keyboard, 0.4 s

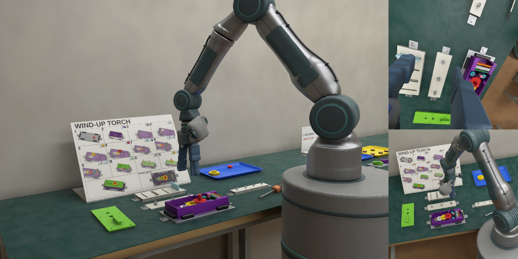R -6 346 1310, 7 99 -12, 53 -14 -84, 75. Base. Camera 1245, 0 15 99, 100 2 0

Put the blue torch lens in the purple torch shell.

> a47 f12 w53
